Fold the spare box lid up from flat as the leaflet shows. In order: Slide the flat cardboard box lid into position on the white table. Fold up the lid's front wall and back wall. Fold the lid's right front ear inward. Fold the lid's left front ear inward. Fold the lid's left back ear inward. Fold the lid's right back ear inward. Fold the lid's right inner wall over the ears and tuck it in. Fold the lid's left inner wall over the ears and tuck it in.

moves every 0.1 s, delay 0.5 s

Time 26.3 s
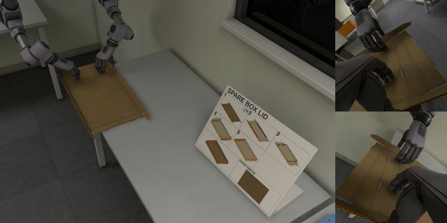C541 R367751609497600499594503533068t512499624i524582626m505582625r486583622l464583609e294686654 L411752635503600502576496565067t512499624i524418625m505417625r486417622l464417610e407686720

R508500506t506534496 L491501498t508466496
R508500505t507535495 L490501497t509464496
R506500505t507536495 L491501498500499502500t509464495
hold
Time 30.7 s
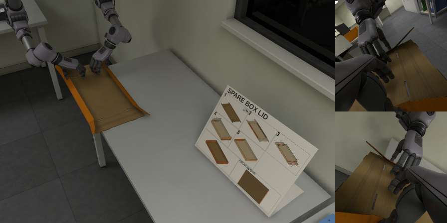C541 R374750613504600508594493533064t514504624i524582626m505582625r486583622l464583609e299687655 L404751631491600500575507566064t514497624i524418625m505417625r486417622l464417610e403687717

Rt505537495
hold
hold
Lt504462494
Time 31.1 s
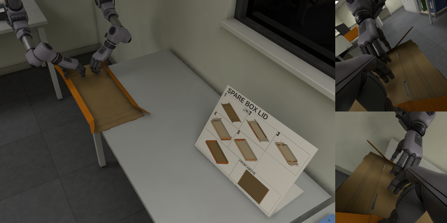C541 R374750613504600508594493533064t514504624i524582626m505582625r486583622l464583609e299687655 L404751631491600500575507566063t514496624i524418625m505417625r486417622l464417610e403687717

hold
hold
hold
hold
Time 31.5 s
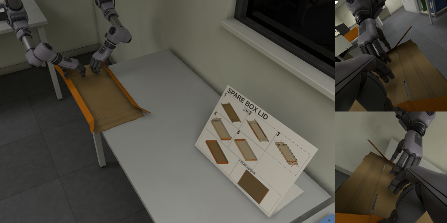C541 R374750613504600508594493533064t514504624i524582626m505582625r486583622l464583609e299687655 L404751631491600500575507566063t514496624i524418625m505417625r486417622l464417610e403687717

Lt505462494
Rt505537494
Lt505463494
hold
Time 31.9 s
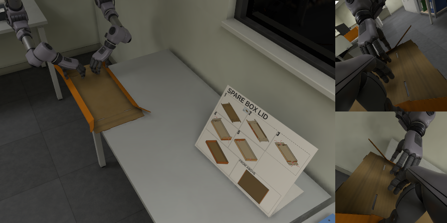C541 R374750613505600508594493533064t514504624i524582626m505582625r486583622l464583609e299687655 L404751631491600500575507566063t514496624i524418625m505417625r486417622l464417610e403687717

Rt505537494
hold
hold
hold
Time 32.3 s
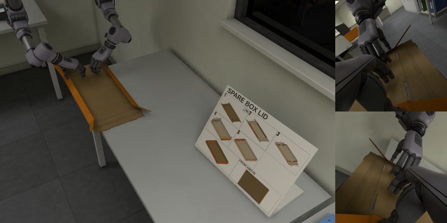C541 R374750613505600508594493533063t514504624i524582626m505582625r486583622l464583609e299687655 L404751631491600500575507566063t514496624i524418625m505417625r486417622l464417610e403687717

Rt505536495 Lt504463495
hold
Lt504464495
hold
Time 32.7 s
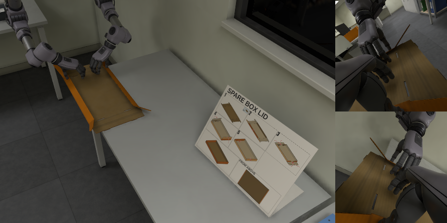C541 R374750613504600508594493533063t514505624i524582626m505582625r486583622l464583609e299687655 L404751631491600500575507566063t514496624i524418625m505417625r486417622l464417610e403687717

hold
hold
Rt505536495
hold
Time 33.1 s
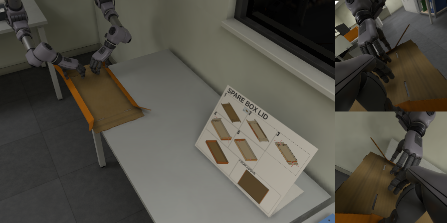C541 R374750613505600508594493533063t514504624i524582626m505582625r486583622l464583609e299687655 L404751631491600500575507566064t514496624i524418625m505417625r486417622l464417610e403687717

Rt505535495
hold
hold
hold
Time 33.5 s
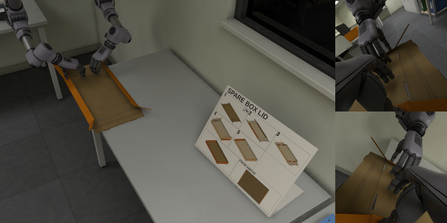C541 R374750613505600508594493533063t514504624i524582626m505582625r486583622l464583609e299687655 L404751631491600500575507566064t514497624i524418625m505417625r486417622l464417610e403687717

hold
hold
hold
Rt505534496
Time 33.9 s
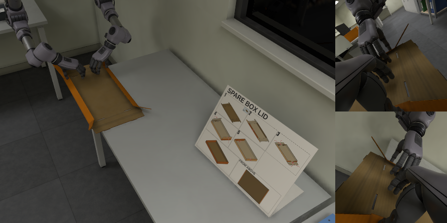C541 R374750613505600508594493533063t514504624i524582626m505582625r486583622l464583609e299687655 L404751631491600500575507566064t514497624i524418625m505417625r486417622l464417610e403687717

hold
hold
hold
hold
